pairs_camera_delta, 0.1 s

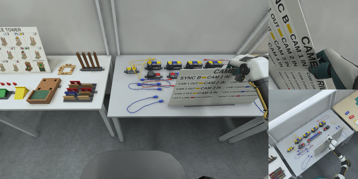R 526 -88 615, 46 39 80, -33 -76 56, 0, tips 20 43 123, 27 57 124, 3 54 123, -13 55 122, -28 70 109. Base. Head -1 51. Camera 1509, 0 -62 -78

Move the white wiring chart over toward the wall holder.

position x=-1 y=-12 z=-14 rotation rx=+0.2 ry=-0.1 rz=-0.4 thumb thumb_x=-2 thumb_y=+19 thumb_z=-9 index index_x=-5 index_y=-16 index_z=-7 middle middle_x=+2 middle_y=-6 middle_z=-5 ring ring_x=+0 ring_y=+0 ring_z=+0 little little_x=+0 little_y=+0 little_z=+0 | base forward=+0 left=+0 turn_left=+0.0
